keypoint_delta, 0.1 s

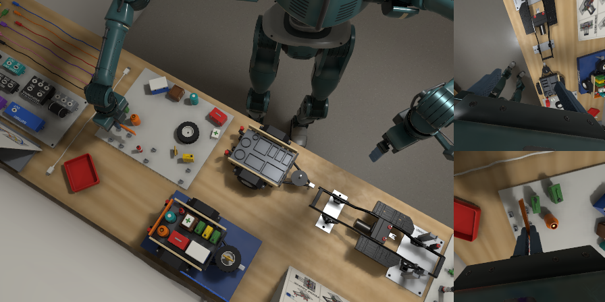R -358 1232 508, 0 100 0, 51 0 86, 5. L 393 903 316, 0 100 0, -89 0 -46, 110. Base. Camera 2172, 0 95 32, 100 0 0

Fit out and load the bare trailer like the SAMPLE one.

R529454495504499504494499498 L500500500
